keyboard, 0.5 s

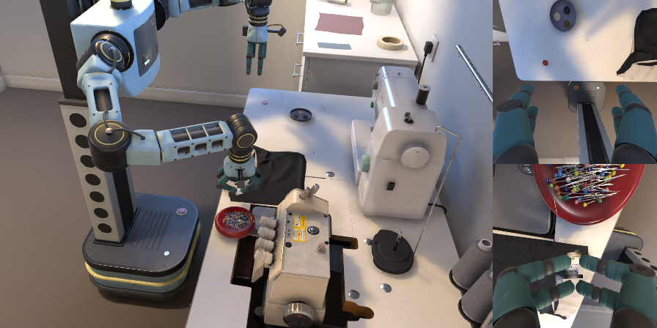R -1 801 919, -1 98 17, -100 0 -6, 9, tips 19 -12 109, 19 13 110, -19 9 108, -19 -8 108. L 50 621 1363, 0 100 0, -13 0 -99, 112, tips 19 66 131, 19 -66 131, -19 -66 131, -19 66 131. Camera 839, 2 61 79, 100 -3 0

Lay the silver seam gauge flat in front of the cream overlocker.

R> a23 r12 s71 k2 x9
